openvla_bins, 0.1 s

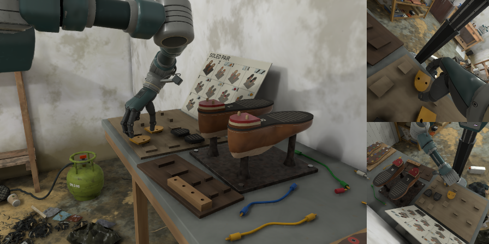R -138 28 1032, 0 95 31, -75 20 -62, 70, tips 14 4 124, 24 89 125, 7 89 125, -10 40 66, -22 39 59. Base. Camera 1226, 0 -95 -32

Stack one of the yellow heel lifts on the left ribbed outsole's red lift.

128 128 128 128 128 128 187 128 128 128 128 128 128 128 128 128 128 128 128 128 128 128 128 128 128
